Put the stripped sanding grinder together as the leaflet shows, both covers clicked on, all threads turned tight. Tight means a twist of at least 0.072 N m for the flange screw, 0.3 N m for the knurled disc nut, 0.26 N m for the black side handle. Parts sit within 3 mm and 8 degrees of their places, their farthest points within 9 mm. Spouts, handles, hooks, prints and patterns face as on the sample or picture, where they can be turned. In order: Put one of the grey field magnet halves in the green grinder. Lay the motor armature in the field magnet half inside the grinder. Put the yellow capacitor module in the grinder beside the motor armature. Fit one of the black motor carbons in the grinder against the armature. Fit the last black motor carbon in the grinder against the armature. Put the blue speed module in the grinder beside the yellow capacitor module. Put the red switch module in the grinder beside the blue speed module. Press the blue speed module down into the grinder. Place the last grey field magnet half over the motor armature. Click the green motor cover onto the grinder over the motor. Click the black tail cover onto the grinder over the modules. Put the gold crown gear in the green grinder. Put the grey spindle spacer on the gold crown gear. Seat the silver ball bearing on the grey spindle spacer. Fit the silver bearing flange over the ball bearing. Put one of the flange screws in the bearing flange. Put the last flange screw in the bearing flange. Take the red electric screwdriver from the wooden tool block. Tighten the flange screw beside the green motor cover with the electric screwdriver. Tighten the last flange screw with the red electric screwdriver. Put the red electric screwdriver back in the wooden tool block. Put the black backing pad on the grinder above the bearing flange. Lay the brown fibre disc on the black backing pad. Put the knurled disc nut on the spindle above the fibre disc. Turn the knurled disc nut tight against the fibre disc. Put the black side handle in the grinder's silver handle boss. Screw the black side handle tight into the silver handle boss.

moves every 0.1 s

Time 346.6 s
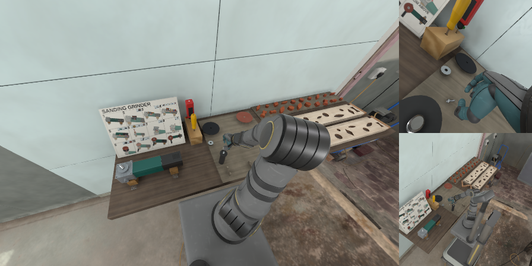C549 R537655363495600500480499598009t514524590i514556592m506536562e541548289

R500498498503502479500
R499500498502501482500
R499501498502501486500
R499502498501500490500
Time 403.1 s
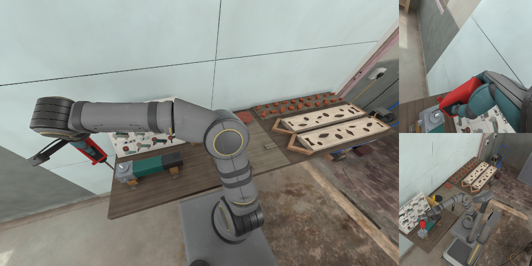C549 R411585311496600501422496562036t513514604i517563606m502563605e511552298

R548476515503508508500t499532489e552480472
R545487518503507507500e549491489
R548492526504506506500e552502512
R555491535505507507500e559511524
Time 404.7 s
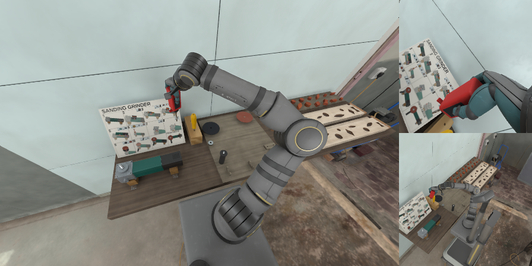C549 R476582368490598519444479580036t510514604i517562605m502563605e563567304

R539514568493507495500
R535520569492507495500
R528528568491508495500
R521536566490508495500t505533489m501487496
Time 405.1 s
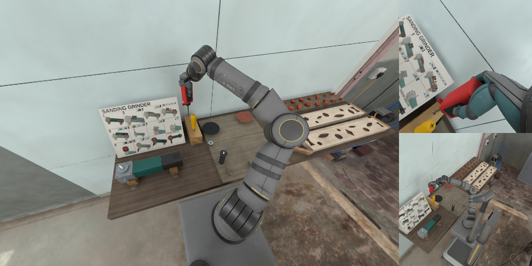C549 R486585391496599510450489586036t510514604i517562605m502563605e558567313

R512544557490508495500
R505549547491507496500
R501547532494506497500
R499540520497505499500
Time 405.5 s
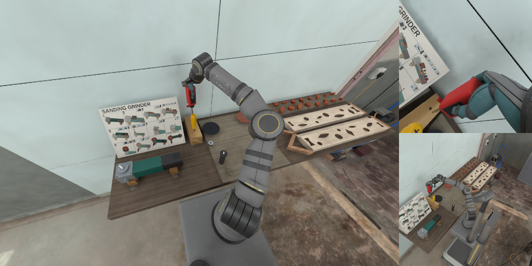C549 R491604400500600501457499590036t512514604i517562605m503563605e552578317

R499527509
hold
R499505501500501500500
hold
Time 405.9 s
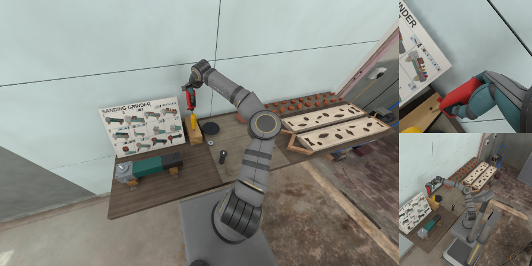C549 R488605406500600500458500591036t512514604i517562605m503563605e550576324

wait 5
R500498499
hold
hold
R495500502
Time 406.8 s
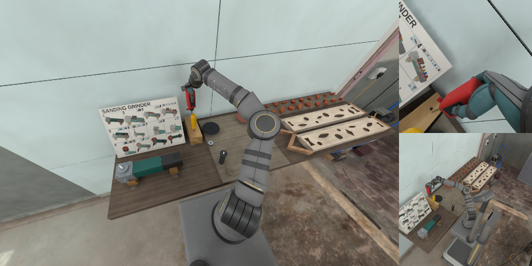C549 R489609404500600500458500591036t512514604i517562605m503563605e551580322

R491503504
R491506504
R494508503
R498508501
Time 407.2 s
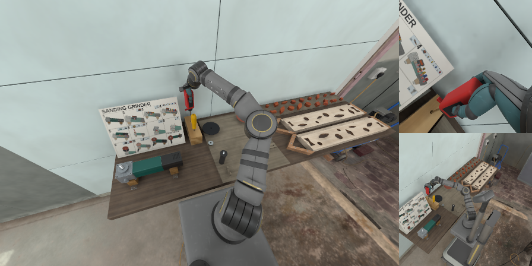C549 R488611402500600500459500591036t512514604i517562605m503563605e550581320

R500508500
hold
hold
hold
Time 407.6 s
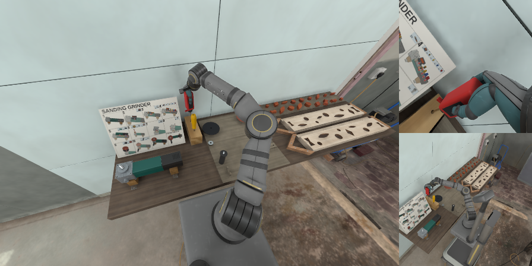C549 R488613402500600500459500591036t512514604i517562605m503563605e550581320

hold
R500505500
R500513500
R500522500
R501530500
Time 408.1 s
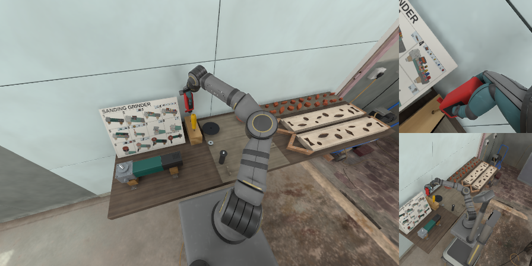C549 R485610407500600501458499591036t511514604i517562605m503563604e549578326

R501537501i500479493m501488497
R500534502
R501521499
R501513499
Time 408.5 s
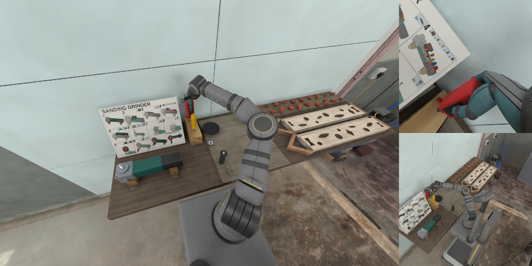C549 R488626402500600500459500591036t512514604i517562605m503563605e553584321

hold
R500503500
hold
hold
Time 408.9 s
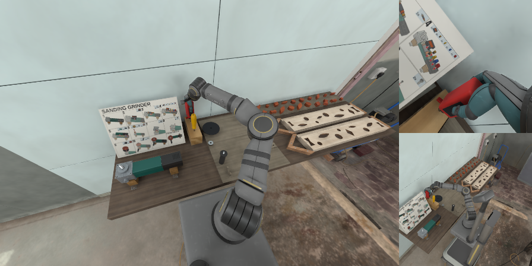C549 R488627403500600500459500591036t512514604i517562605m503563605e553585321

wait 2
Rt501518497i500489498m500494499
Rt501500500i500499500m500499500
Rt500499500i500501500m500501500
Rt500499500i500502500m500502500
Rt500499500i500502500m500503500
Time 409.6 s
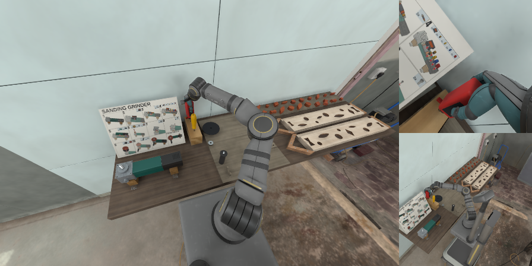C549 R485623407500600500458500591041t512511605i517564605m503565605e551581327

Rt500498500i500503500m500503500
Rt500494500i500508500m500508500
Rt500493500i500509500m500509500
Rt500495500i501507500m500506500
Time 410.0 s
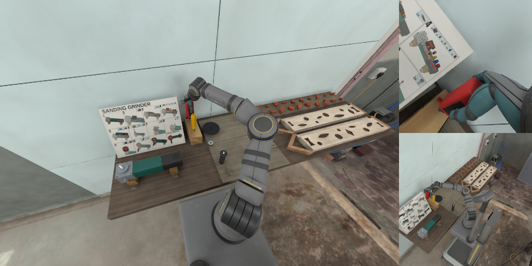C549 R485623407500600500458500591055t512505605i517572606m503573605e551581327

hold
hold
Rt501500500
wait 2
R501490500
R501479500
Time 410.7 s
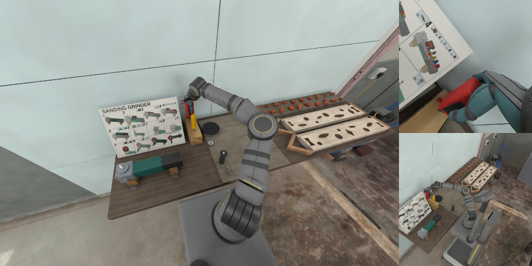C549 R485622407500600500458500591057t513504605i518574606m503574605e551581327

R500463500
R500453500
R500453500
R500461500
